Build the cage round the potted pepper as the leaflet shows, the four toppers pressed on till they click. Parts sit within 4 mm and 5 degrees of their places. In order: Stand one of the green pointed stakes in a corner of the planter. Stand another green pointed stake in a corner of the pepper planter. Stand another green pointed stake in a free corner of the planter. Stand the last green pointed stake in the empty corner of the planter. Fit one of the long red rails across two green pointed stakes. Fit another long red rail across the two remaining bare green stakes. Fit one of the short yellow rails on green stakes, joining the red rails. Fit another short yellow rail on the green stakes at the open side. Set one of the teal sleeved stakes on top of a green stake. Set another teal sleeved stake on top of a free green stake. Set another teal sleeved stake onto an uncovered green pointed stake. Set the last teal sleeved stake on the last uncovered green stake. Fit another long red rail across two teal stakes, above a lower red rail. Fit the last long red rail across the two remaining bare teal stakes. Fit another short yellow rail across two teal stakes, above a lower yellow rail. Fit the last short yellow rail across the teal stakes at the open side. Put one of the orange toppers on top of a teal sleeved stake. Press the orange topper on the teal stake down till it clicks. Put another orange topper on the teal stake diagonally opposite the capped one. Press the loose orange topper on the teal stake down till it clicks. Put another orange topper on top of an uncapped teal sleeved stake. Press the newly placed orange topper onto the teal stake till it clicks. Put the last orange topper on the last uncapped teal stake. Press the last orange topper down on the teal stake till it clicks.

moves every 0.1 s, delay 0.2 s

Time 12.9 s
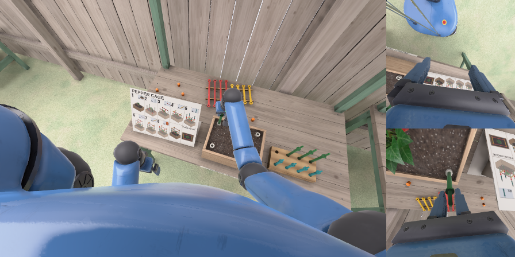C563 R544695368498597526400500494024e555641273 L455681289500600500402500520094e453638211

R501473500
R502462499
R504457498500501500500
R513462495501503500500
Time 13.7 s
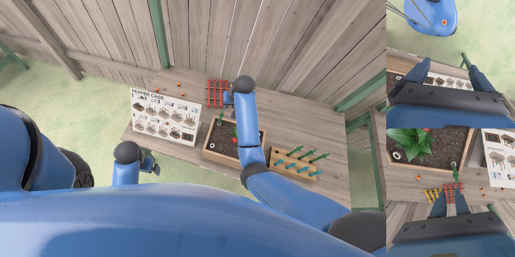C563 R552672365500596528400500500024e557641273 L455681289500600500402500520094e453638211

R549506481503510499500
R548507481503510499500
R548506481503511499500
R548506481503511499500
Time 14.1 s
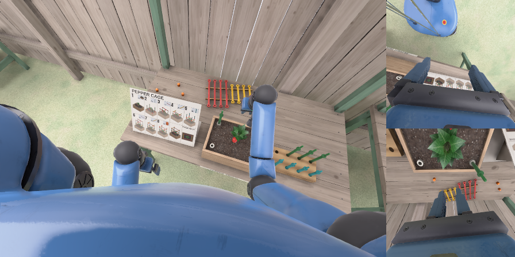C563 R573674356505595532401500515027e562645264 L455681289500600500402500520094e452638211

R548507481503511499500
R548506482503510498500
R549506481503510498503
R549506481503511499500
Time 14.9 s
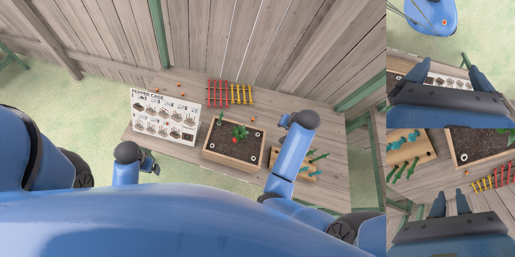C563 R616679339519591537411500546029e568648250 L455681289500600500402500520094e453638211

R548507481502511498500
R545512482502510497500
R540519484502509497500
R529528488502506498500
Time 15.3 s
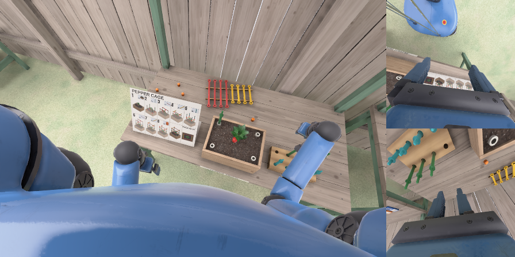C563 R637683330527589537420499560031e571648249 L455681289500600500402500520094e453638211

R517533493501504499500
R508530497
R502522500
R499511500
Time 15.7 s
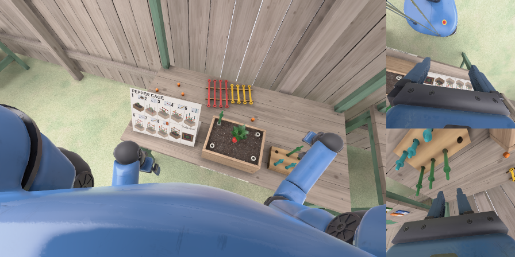C563 R648696325532588536425500566031e573648248 L455681289500600500402500520094e452638211

R499503500
hold
hold
R500508500
R500517500
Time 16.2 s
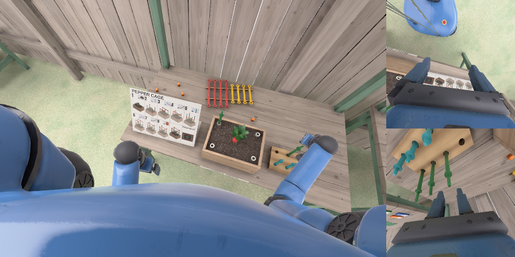C563 R649700325532587536425500566031e573648248 L455681289500600500402500520094e453638211

R500521500
R500522500500500500469
R500519500
R500514500
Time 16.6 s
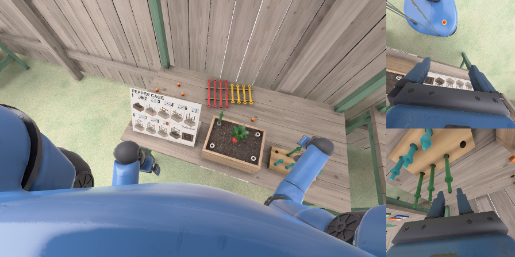C563 R649706325532587536425500566031e574648248 L455681289500600500402500520094e453638211

hold
R499502499
hold
hold
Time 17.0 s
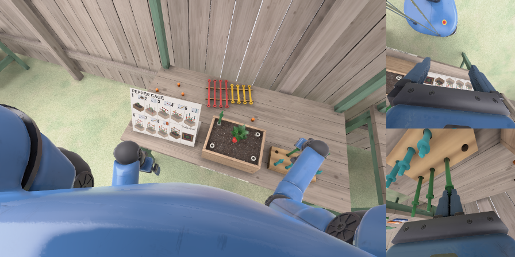C563 R649712326532587536425500566008e574647249 L455681289500600500402500520094e453638211

hold
hold
R499489499
R499474499
R498459500500499500500
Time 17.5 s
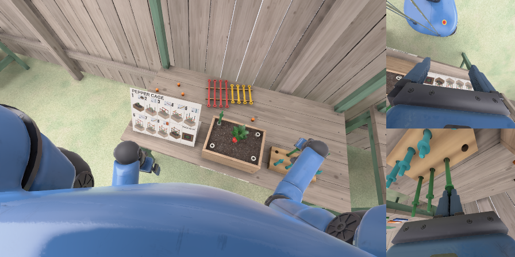C563 R649712325532587536425500566008e574647248 L455681289500600500402500520094e453638211

R493452500500498500500
R480455498500495500500
R467464497500491500500
R456475496500487500500
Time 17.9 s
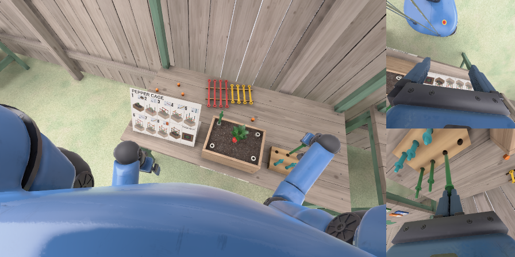C563 R646693325532587537424500565008e572648247 L455681289500600500402500520094e452638211

R449484495500485500500
R446488494500485500500
R445488494500485500500
R444489494500484501500
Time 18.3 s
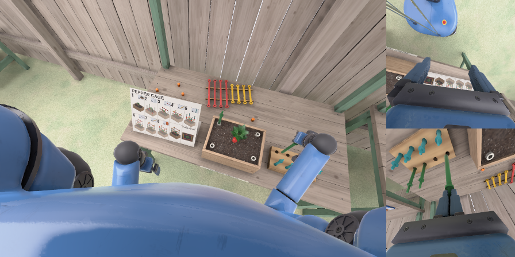C563 R626683323524587542413501549008e564649239 L455681289500600500402500520094e453638211

R444490494500484501500
R445489494500484500500
R444489493500484500500
R444489494500484501500
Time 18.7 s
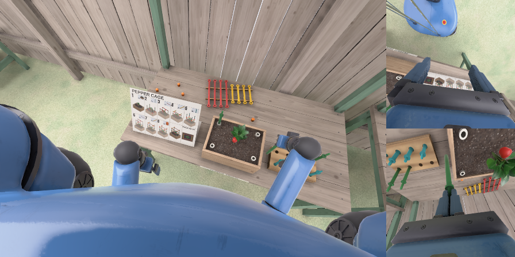C563 R602678321514587547404501528008e556649228 L455681289500600500402500520094e453638211

R444489496500484501500
R444489499500484501500
R444489503500483501500
R445489508500483500500
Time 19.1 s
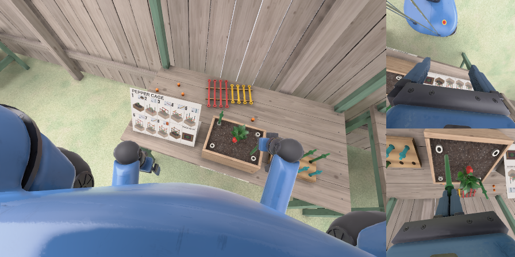C563 R578673319503587549400501504008e555648219 L455681289500600500402500520094e453638211

R446489513500484500500
R446489516500484501500
R448490519500484501500
R452496521500485501500
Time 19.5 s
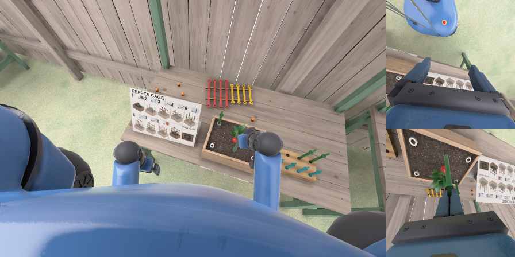C563 R554668323491587548402501480008e559649220 L455681289500600500402500520094e452638211

R457504520500486501500
R469517514500490501500
R480528509500494500500
R490528504501497500500
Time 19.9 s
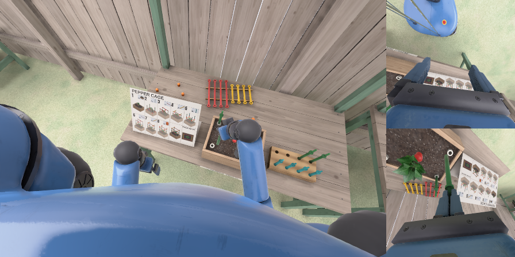C563 R535668331481587545408500460008e560650233 L455681289500600500402500520094e453638211

R497522501
R500512500
R500504500
hold
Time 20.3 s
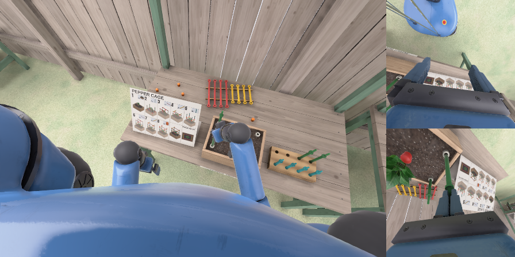C563 R531679333479587544410500457008e560650232 L455681289500600500402500520094e453638211

hold
R500501500
R500502500
R500506500
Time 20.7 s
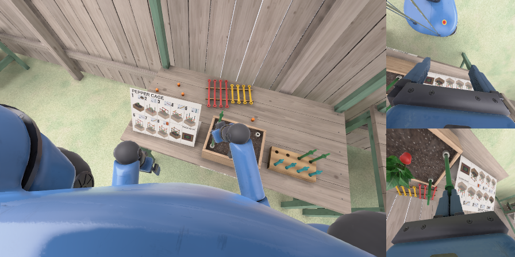C563 R531680333479587544410500457008e560650232 L455681289500600500402500520094e453638211

R500511500
R500513500
R500513500
R500513500499500500500
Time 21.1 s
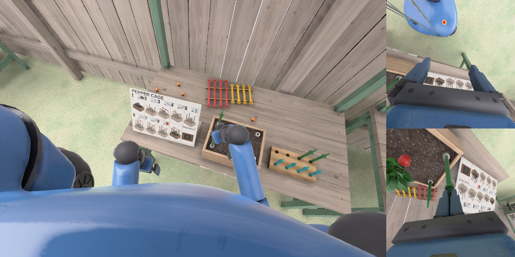C563 R531683333479587544410500457008e560650231 L455681289500600500402500520094e453638211

R500513500
R500512500
R500512500
R500510500
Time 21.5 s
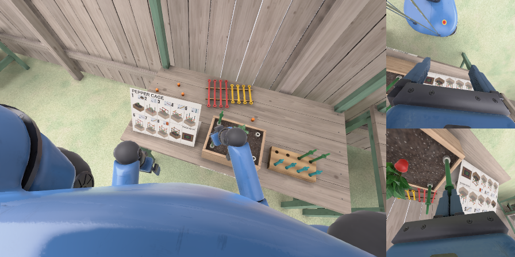C563 R531689333479587544410500457008e560650231 L455681289500600500402500520094e453638211

R500507500
hold
hold
R500500500
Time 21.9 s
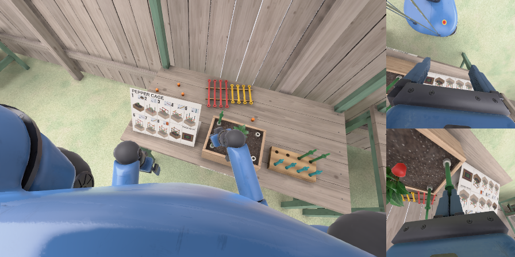C563 R531693333479588544410500457008e560650230 L455681289500600500402500520094e453638211

hold
R500500500500500501516
hold
hold
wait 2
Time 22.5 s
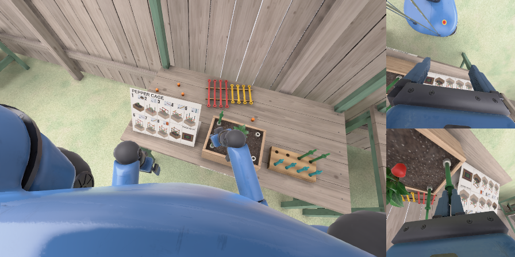C563 R531693333478587544410500457017e560650230 L455681289500600500402500520094e453638211

hold
R500486500
R501472500
R503461500
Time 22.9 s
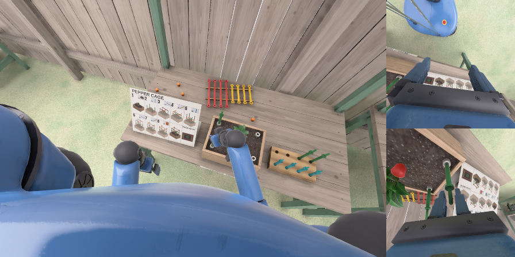C563 R531693333478587544410499457024e561650230 L455681289500600500402500520094e453638211

R506455499499501499500
R516462498499503499500
R528475498499505499500
R542488497498507499500
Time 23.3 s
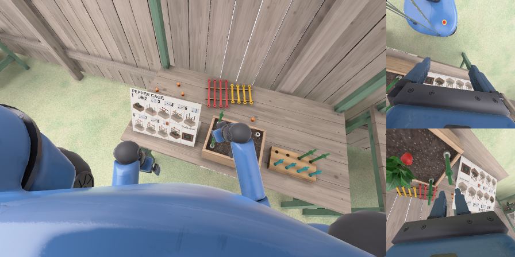C563 R532677333479588543410500457024e560650233 L455681289500600500402500520094e453638211

R551499496497508499503
R555505495497509499500
R556506495497510499500
R555507495497510498500
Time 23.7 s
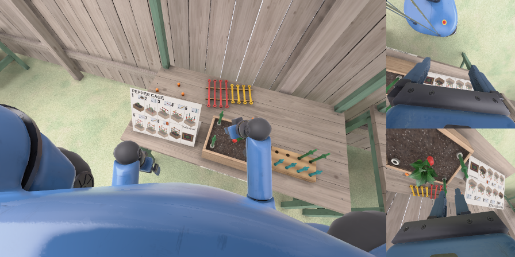C563 R549671332484589543406499466024e560650233 L455681289500600500402500520094e453638211

R555507495497509498500
R555507495497509499500
R555507495497510499500
R556508495497510499500
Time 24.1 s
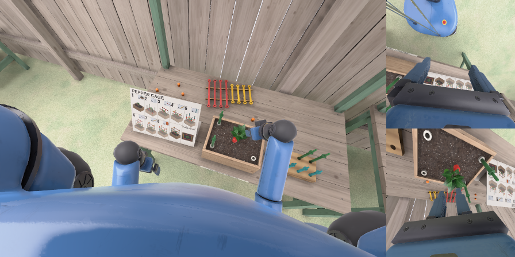C563 R574674329491591541402499480027e560650234 L455681289500600500402500520094e453638211

R556507495497509499503
R555507495497509499500
R555507495497510499500
R555507495496510499500
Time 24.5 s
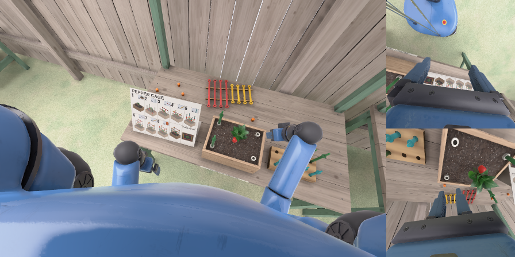C563 R598677327497593537400499494027e563649240 L455681289500600500402500520094e453638211

R555507495496510499500
R555507495497509499500
R555507494497509500500
R555506494497510500500
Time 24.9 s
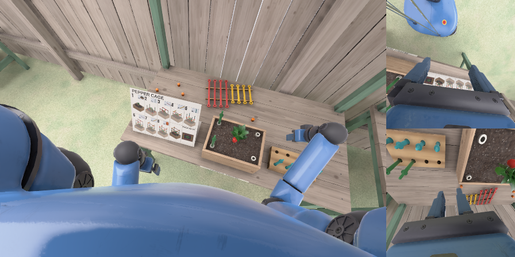C563 R622680324502594533400499509030e571648247 L455681289500600500402500520094e453638211

R554507495497510500503
R552511495497509500500
R547517495497508499500
R534527497498506499500
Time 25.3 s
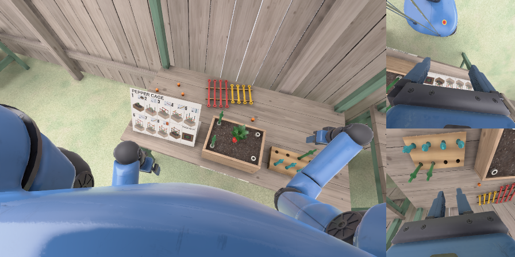C563 R646683322506596528403499523030e584644255 L455681289500600500402500520094e453638211

R521535498499504500500
R510532499
R503523500
R499513500
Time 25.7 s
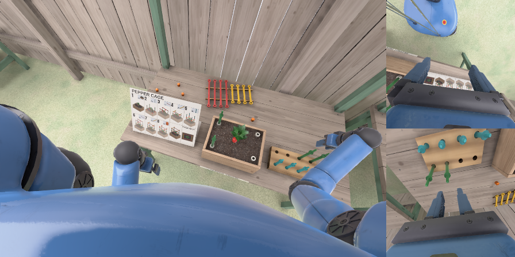C563 R662694320508597524405500532033e593640258 L455681289500600500402500520094e452638211

hold
hold
hold
R500509500
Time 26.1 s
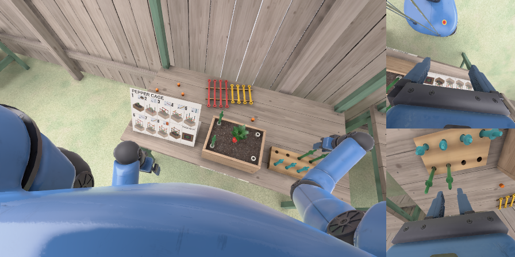C563 R663701320508597524405500532033e594639259 L455681289500600500402500520094e453638211

R500517500500501500500
R500521500
R500522500500500499467
R500519500
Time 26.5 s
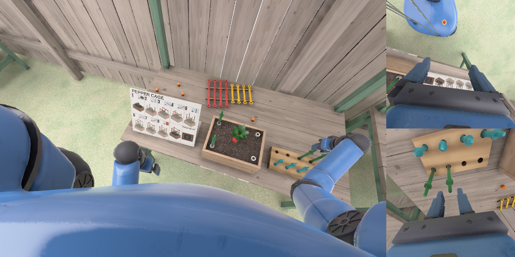C563 R663705320508597524405500533033e594639259 L455681289500600500402500520094e453638211

R499513500
R500506500
R500502500
hold
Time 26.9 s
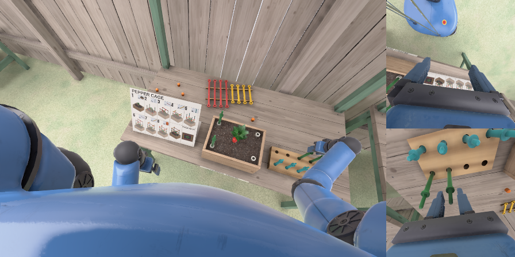C563 R663713320509597524405501533029e595639260 L455681289500600500402500520094e453638211

hold
hold
hold
R500488500
R500474500
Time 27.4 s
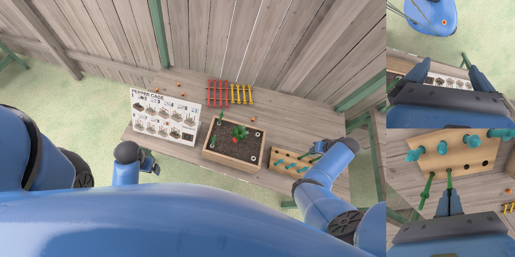C563 R663713320509597524405501533008e595639260 L455681289500600500402500520094e453638211

R499462501
R495456502
R486456506
R477460510
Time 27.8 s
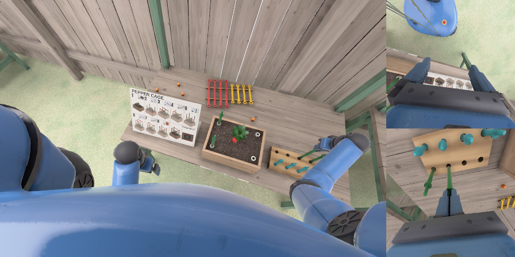C563 R663701320509597524405501533008e593640259 L455681289500600500402500520094e452638211

R467468515500500501500
R460477518
R457481520
R456483520
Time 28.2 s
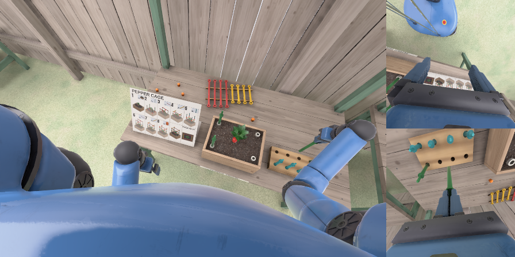C563 R651685325509597524406501533008e588642259 L455681289500600500402500520094e452638211

R456483519
R456484519
R457484520
R457484520
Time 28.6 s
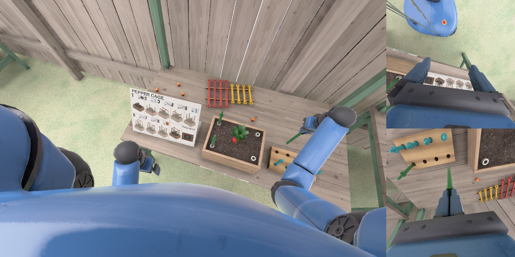C563 R632677334509597524406501533008e580644259 L455681289500600500402500520094e453638211

R456483519
R457485519
R462493517
R468502514
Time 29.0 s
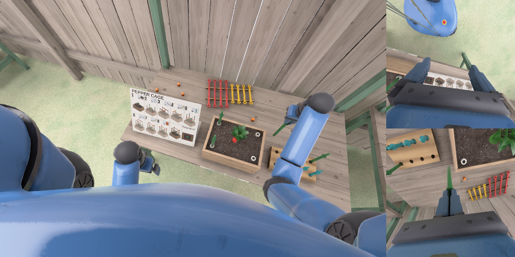C563 R612670343509597524406501533008e575644262 L455681289500600500402500520094e452638211

R477515510
R486526507
R493527503
R498520500
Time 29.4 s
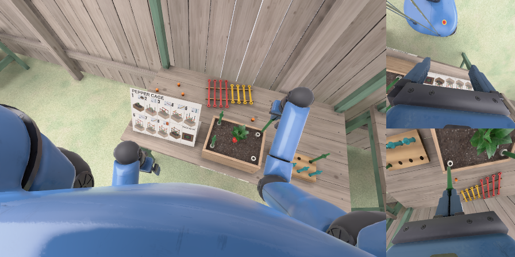C563 R600673348509597524406500533008e570644264 L455681289500600500402500520094e453638211

R500510500
R500503500
hold
hold
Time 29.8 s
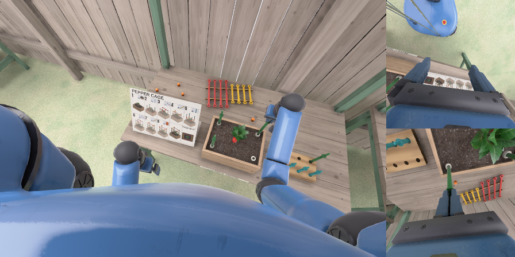C563 R599681349509597524406500533008e569645262 L455681289500600500402500520094e452638211

R500501499
R500504499
R500508499
R500511499
R500513500
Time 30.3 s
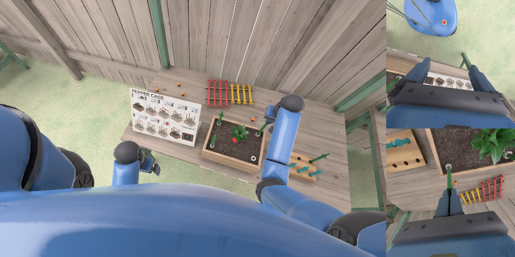C563 R599682349509597524406500533008e569645261 L455681289500600500402500520094e453638211

R500513500
R500512500
R500512500
R500513500
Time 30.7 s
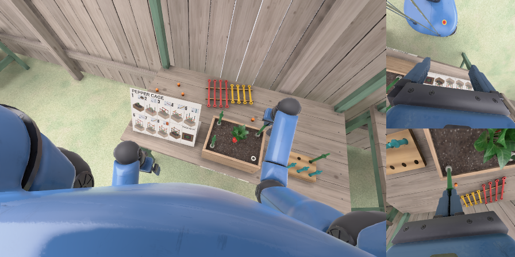C563 R599688349509597524406500533008e568645260 L455681289500600500402500520094e453638211

R500512500
R500510500
R500507500
R500503500
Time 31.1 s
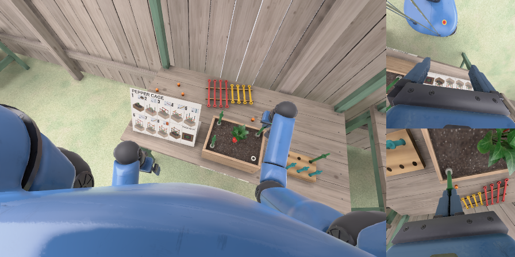C563 R599693349508597524406500533008e568646259 L455681289500600500402500520094e453638211

hold
hold
R500500500500500500516
hold
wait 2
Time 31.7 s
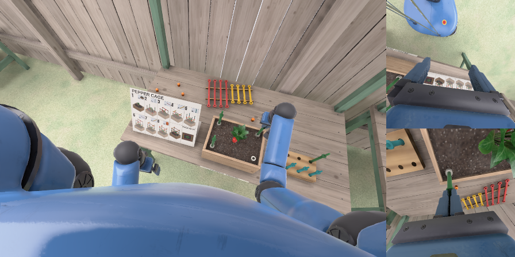C563 R599695349509597524406500533008e568646259 L455681289500600500402500520094e453638211

hold
hold
hold
hold
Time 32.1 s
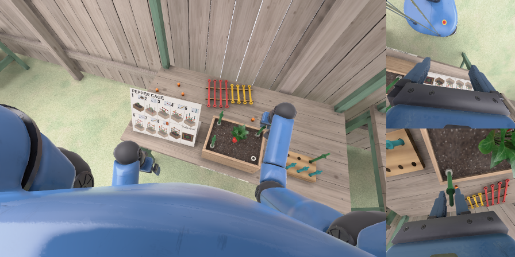C563 R599695349509597524406500533024e568646259 L455681289500600500402500520094e453638211

hold
hold
hold
hold
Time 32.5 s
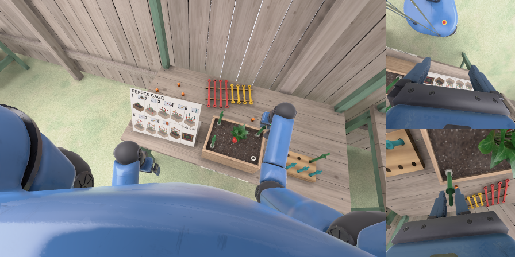C563 R599695349509597524406500533024e568646259 L455681289500600500402500520094e453638211

hold
hold
R500487500
R500474500
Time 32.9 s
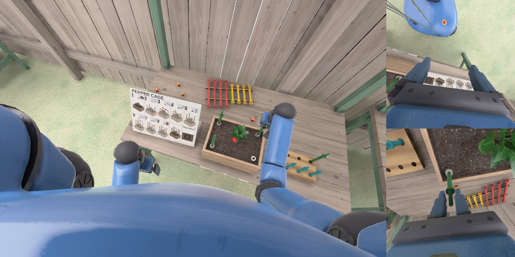C563 R599695349509597524406500533024e568646259 L455681289500600500402500520094e453638211

R502463499
R505457498
R512462495
R521474491
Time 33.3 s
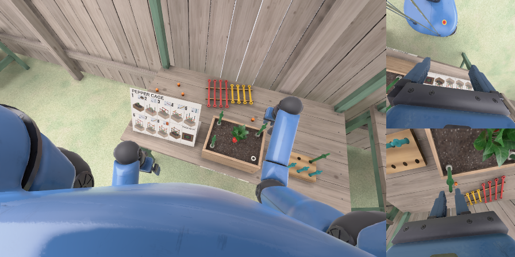C563 R599682349509597525406500533024e569645261 L455681289500600500402500520094e453638211

R533487486
R542498482500500500503
R546505481
R547507480500500500504
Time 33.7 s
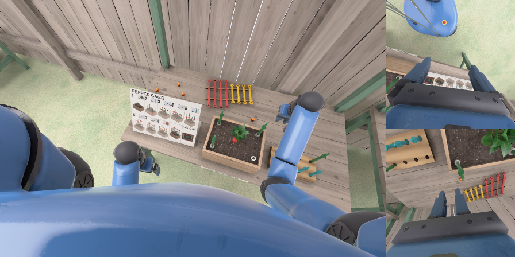C563 R611673344508597525405500533024e573644262 L455681289500600500402500520094e453638211

R547508480
R547508480
R547508480
R546508480
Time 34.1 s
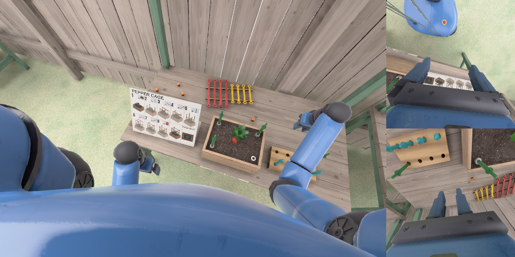C563 R631676335508597525405499532028e579644260 L455681289500600500402500520094e453638211

R546508480500500500503
R547508480
R547508480
R545509481
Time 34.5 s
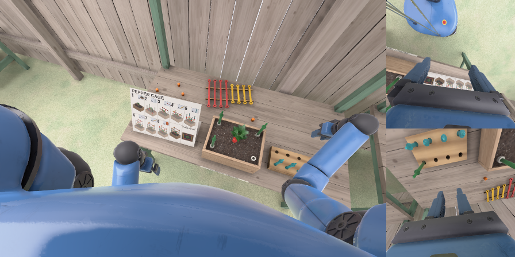C563 R652680326507597525405499532031e588641260 L455681289500600500402500520094e453638211

R543514482
R538520484
R528529488
R517535492
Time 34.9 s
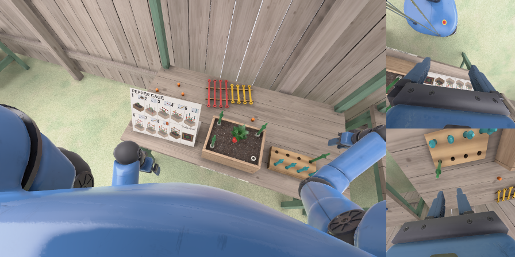C563 R672686317507597525405499532031e599636260 L455681289500600500402500520094e453638211

R507531497
R501522499
R499511500
hold
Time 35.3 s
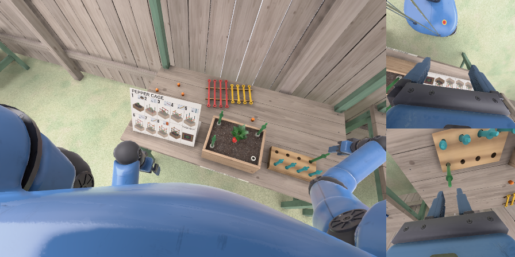C563 R678699314507597525405499532031e605633260 L455681289500600500402500520094e452638211

hold
hold
R500508501
R500516501499500499500
